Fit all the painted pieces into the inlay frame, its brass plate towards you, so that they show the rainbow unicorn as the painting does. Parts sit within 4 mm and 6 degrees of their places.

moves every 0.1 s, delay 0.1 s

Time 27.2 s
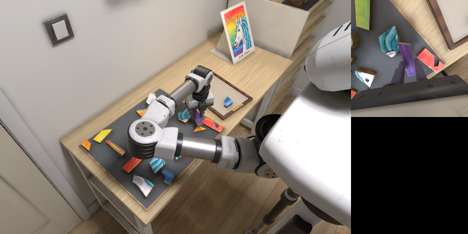C547 R528695429499600500597501523025e479629350

R542500523500537499500
R542501524500537499500
R541501523501536499500
R539503522501535500500
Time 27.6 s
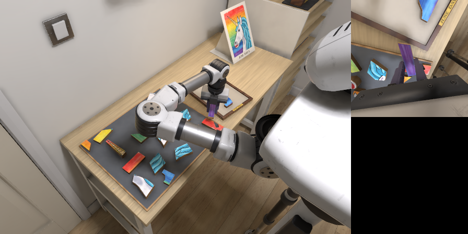C547 R545695439500600499595500470025e482630369

R536504520501532500500
R531507517500528500500
R526509514500523499500e513512528
R519509511500516499500
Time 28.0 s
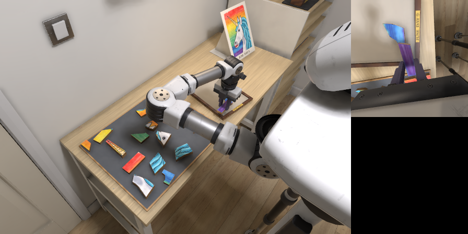C547 R559697446499600500574500433025e489632386

R513508507501511500500
R507505504501506500500
R503502502500503500500
R501500501500501500500
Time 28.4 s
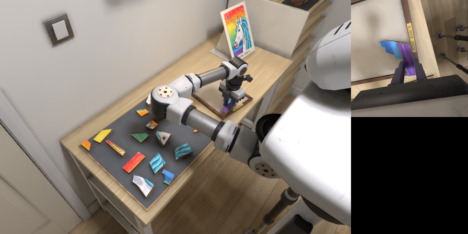C547 R564700449500600500564500423025e492635392

R500500500
hold
hold
hold
hold
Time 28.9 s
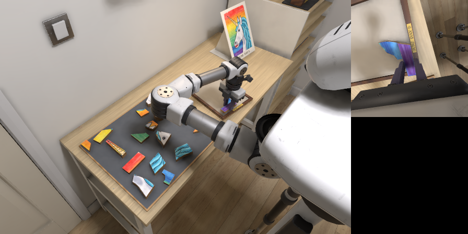C547 R564700449500600500563500422025e492635392

hold
R500501499
R500502499499500499500
hold
R500502500
R500503500
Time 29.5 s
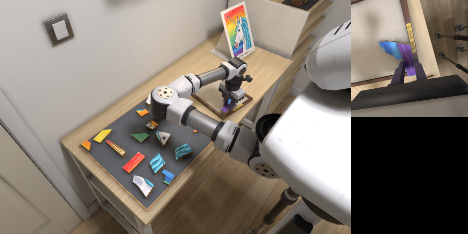C547 R564701449501600499563499423025e492636392

R500504500
R499504501501500501500
R499504501
R500503500501500501500
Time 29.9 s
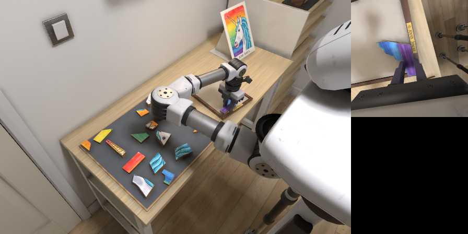C547 R564702449500600500563500422025e492636392

R500503500
R499504500500499500500
R499504500499499499500
R500503499
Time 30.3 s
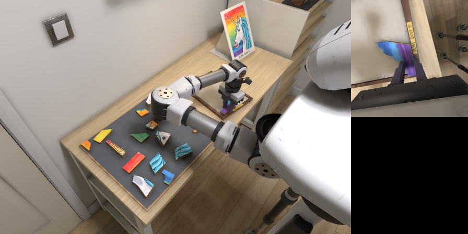C547 R563704449500600500564501423025e492637392

R500502499
hold
R500501500
hold
hold
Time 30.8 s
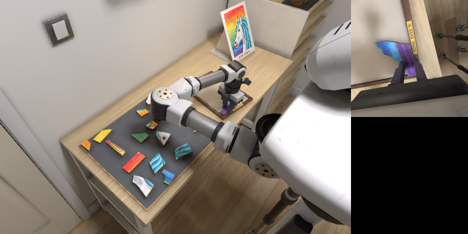C547 R563704449500600500564500423025e492638392

hold
R500500500500500500515
R500500500500500500504
hold
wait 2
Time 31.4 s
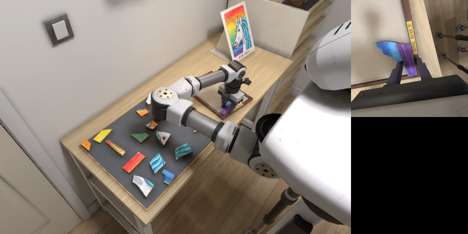C547 R563704449500600500564500423036e492637392

hold
R500499500
R500497500
R500492500
R500486500
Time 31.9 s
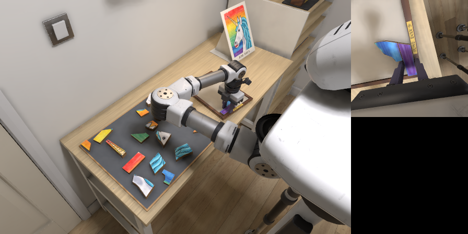C547 R563704449500600500564500423029e492637392

R498482498
R495480496
R488483491500499500505
R481489485499497500500
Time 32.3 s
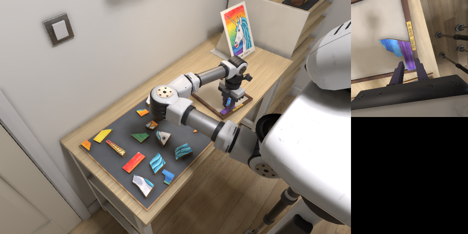C547 R563697448500600500564500423029e491634391

R472495477500496500500
R465498469500496500500
R458500461500495500500
R453500455499494500500e481502430
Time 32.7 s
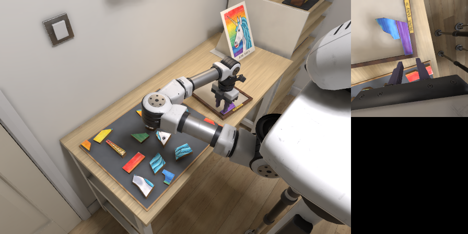C547 R552694439500600500567500426034e485632377

R451500450499494500500e485504420
R452500447500494500500e493503415
R453500445500494501500e501503413
R455500444499494501500
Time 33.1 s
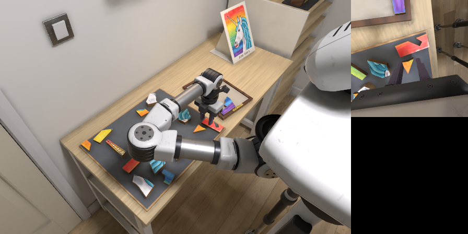C547 R533694420501600500573499432034e479633345

R457501443499494501500
R458501441499493500500
R460500439499493500500
R462500438499494501500
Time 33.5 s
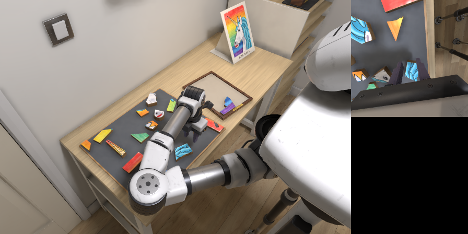C547 R515694396500600500579500439034e486635310

R465501439499494501500
R468503441499494501500
R473505446499494500500
R478506453500495500500e543509464
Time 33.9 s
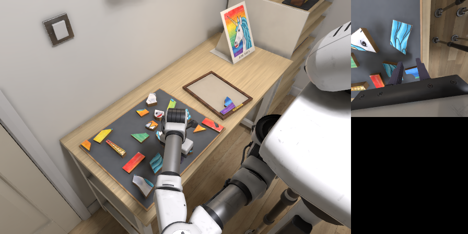C547 R500695371500600499584500446034e505637281

R483507463e534510474
R488507473499498501500
R493505483499498501500
R497503492
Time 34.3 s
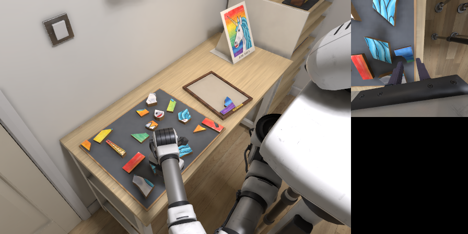C547 R493697355500600499587500450034e520640269

R498501497
hold
hold
hold
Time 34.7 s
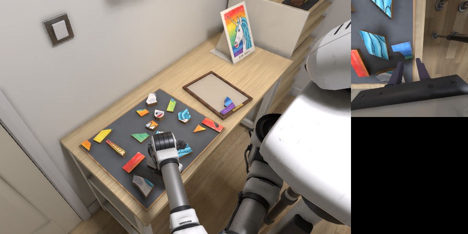C547 R492698353500600499587500451034e522640267

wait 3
R500502500500500499500
R500505500
R500508500500501499500
R500510500
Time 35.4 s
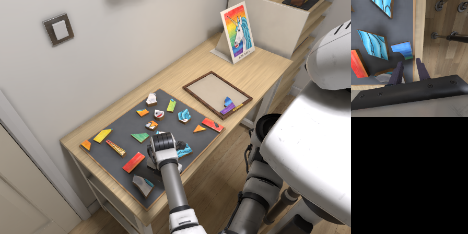C547 R492700353501600499587499451034e522641268

R500510501
R500509501
R500508500
R500506500
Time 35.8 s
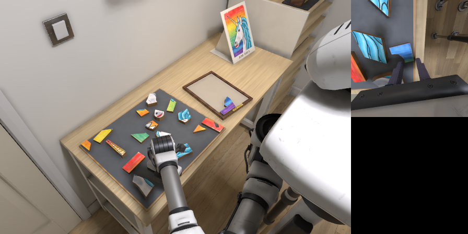C547 R492704353501600499587499450034e521642268

R500503500
hold
hold
R500500500500500500466
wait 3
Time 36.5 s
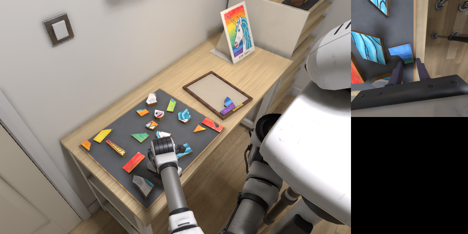C547 R492705353501600499587499450034e522643268

hold
hold
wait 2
R500498500
R500496500
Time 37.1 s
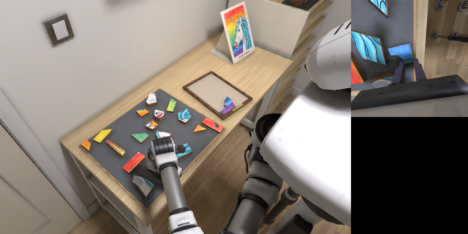C547 R492705353501600499587499450024e522643268

R500490500
R501484500
R502480503500502500500
R504481508500504500500
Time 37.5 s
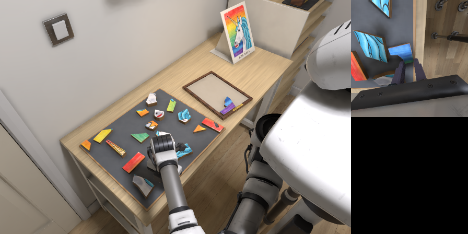C547 R492701353501600499587499450024e522641268

R507487517500509500500
R512493526500513500500
R517497537500519500500
R521499545501524500500e459503536
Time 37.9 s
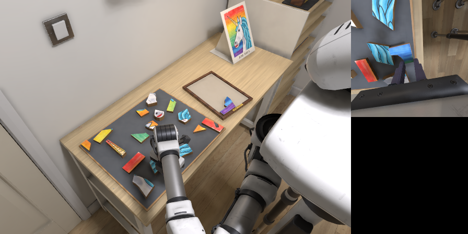C547 R495695360501600499581499441024e516638272

R526500553501528500500
R529500559501531500500
R531499563500533500500
R532500563500533499500
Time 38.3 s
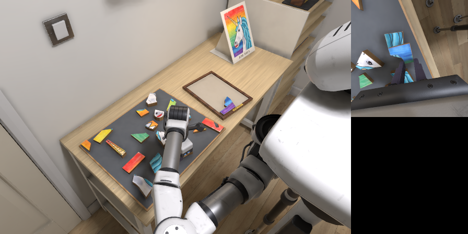C547 R505695380500600499553499415024e497638290

R533500563500533499500
R533500563501533500500
R534500563501534500500e481503586
R534500562501534500500e490503584
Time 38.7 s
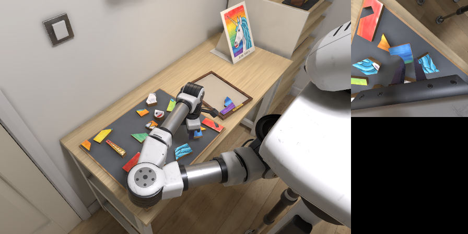C547 R518695406500600498508498400024e481636324

R535500562500533500500e498503584
R535501561500533500500
R534503559501532499500
R531505555501530499500
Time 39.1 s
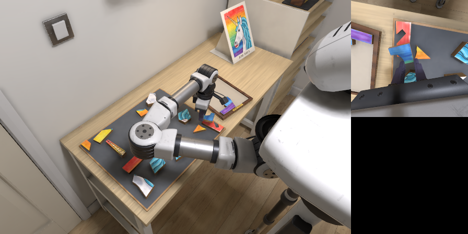C547 R533695432499600498462498408024e479637359

R527507548501526500500
R523509539501521500500
R517509529501516500500
R511508520500511500500
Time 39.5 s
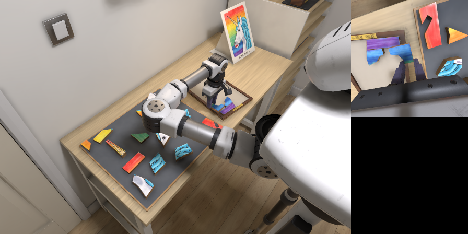C547 R545698451499600498430498428024e486639382

R506505511500506500500
R503503505
R500501502501501500500
hold
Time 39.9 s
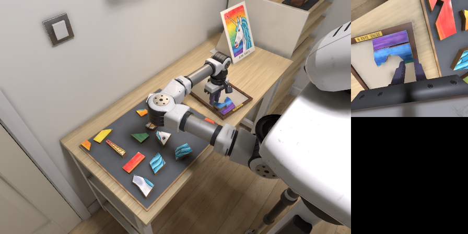C547 R548700457499600498423498436024e489640388

R500500500500500500500
hold
hold
hold
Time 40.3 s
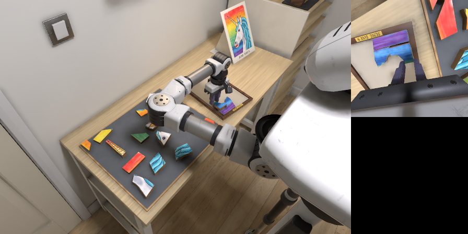C547 R548700457499600499423498437024e489640388

hold
R500501500
R500502500499500499500
hold
R500502500
R500503499
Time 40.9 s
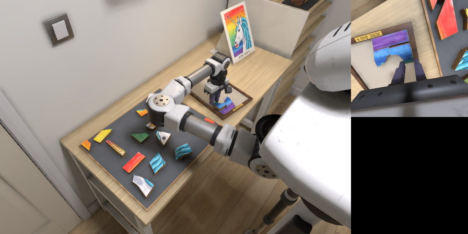C547 R548701457500600498423499437024e489640388

R500504499
R501504500501499501500
R501504500
R501504500
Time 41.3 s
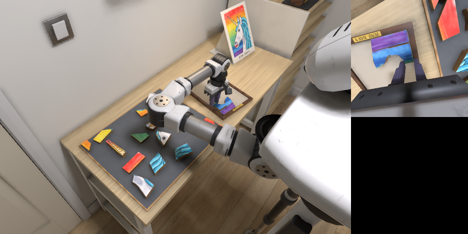C547 R548702457499600499423498436024e489641388

R500503500
R500503500
R500502499501500501500
R500502499
